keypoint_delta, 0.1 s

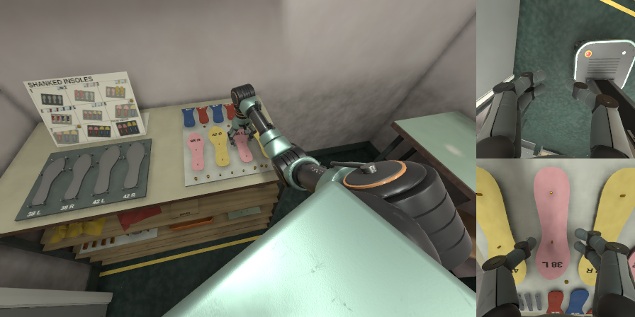R 18 610 584, 0 100 0, -96 0 -27, 59, tips 0 -39 145, 12 37 147, -12 37 147. L -326 738 -121, -9 99 -10, 86 12 49, 30, tips 0 24 145, 12 -23 147, -12 -23 147. Base. Head -36 52. Camera 1512, 0 79 61, 100 0 0

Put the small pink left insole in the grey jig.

R501508499504500501495500499t500500500i500500500m500500500 L500500500t500500500i500500500m500500500 B500500500
